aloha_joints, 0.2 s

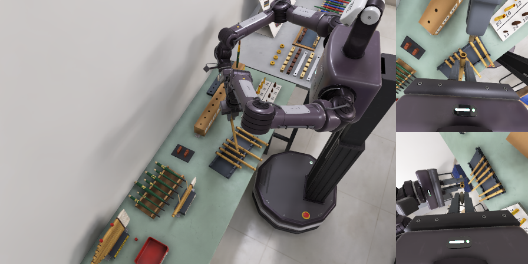R joints 78 32 -88 80 -57 43 120, 480 23 1033, -35 77 -53, 25 -47 -85, 10. L joints 109 30 -119 109 -63 8 104, 450 103 985, 3 -5 -100, -89 -45 0, 12. Torso joints 800. Base. Camera 331 986 2220, 17 -52 -84, -96 -27 -3
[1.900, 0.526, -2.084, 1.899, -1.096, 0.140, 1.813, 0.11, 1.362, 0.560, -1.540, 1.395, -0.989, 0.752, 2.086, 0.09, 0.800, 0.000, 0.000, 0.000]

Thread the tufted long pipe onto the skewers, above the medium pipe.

[1.904, 0.535, -2.069, 1.919, -1.081, 0.133, 1.795, 0.00, 1.352, 0.553, -1.537, 1.398, -0.982, 0.738, 2.091, 0.00, 0.800, 0.000, 0.000, 0.000]
